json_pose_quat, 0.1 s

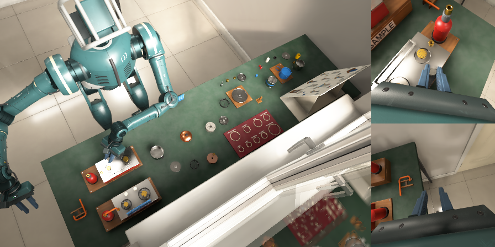R 469 -578 135, 58 -1 -82, -2 -100 -1, 29. L 407 -211 54, 22 -52 -82, -93 -38 -1, 17. Base. Camera 826 -143 1299, -29 28 -92, 52 85 9
{"right": {"position": [0.469, -0.578, 0.135], "rotation": [0.000, 0.953, -0.012, 0.304], "gripper": 0.029}, "left": {"position": [0.407, -0.211, 0.054], "rotation": [0.161, 0.792, -0.534, 0.248], "gripper": 0.017}, "base": [0.000, 0.000, 0.000]}

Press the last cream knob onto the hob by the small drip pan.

{"right": {"position": [0.470, -0.579, 0.133], "rotation": [-0.001, 0.953, -0.012, 0.303]}, "left": {"position": [0.407, -0.211, 0.035], "rotation": [0.156, 0.796, -0.534, 0.237], "gripper": 0.000}}
